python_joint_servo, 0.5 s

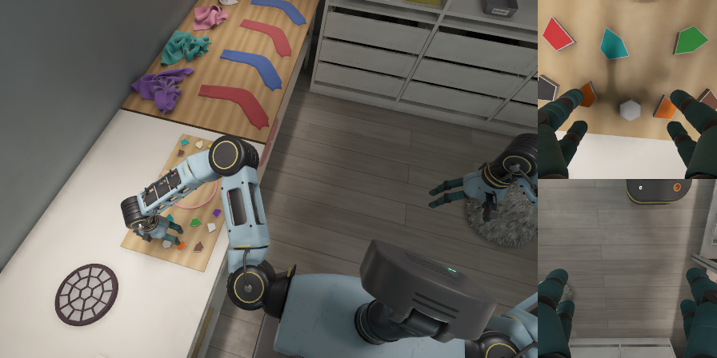R joints 105 52 -72 107 -71 115 150, 413 -212 1091, 0 0 -100, 0 100 0, 112, tips 19 -66 131, 19 66 131, -19 66 131, -19 -66 131. L joints 114 19 106 115 -97 -63 -35, 187 582 843, 10 1 -99, 10 -100 0, 84, tips 19 50 131, 19 -51 131, -19 -51 131, -19 51 131. Torso joints 630. Base. Camera -54 178 1791, 49 12 -86, 28 -96 2
right.servo_j([1.830, 0.906, -1.259, 1.859, -1.244, 2.008, 2.622])
right.gripper.move(0.112)
right.move_thumb(0.019, -0.066, 0.131)
right.move_index(0.019, 0.066, 0.131)
right.move_middle(-0.019, 0.066, 0.131)
right.move_ring(-0.019, -0.066, 0.131)
left.servo_j([1.981, 0.333, 1.849, 2.008, -1.684, -1.103, -0.607])
left.gripper.move(0.084)
left.move_thumb(0.019, 0.050, 0.131)
left.move_index(0.019, -0.051, 0.131)
left.move_middle(-0.019, -0.051, 0.131)
left.move_ring(-0.019, 0.051, 0.131)
torso.move(0.630)
base.move(0.000, 0.000, 0.000)

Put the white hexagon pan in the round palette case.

right.servo_j([1.830, 0.907, -1.259, 1.860, -1.244, 2.007, 2.622])
left.servo_j([1.968, 0.352, 1.906, 2.016, -1.635, -1.058, -0.623])
left.gripper.move(0.044)
left.move_thumb(0.019, 0.027, 0.131)
left.move_index(0.019, -0.030, 0.131)
left.move_middle(-0.019, -0.030, 0.131)
left.move_ring(-0.019, 0.030, 0.131)
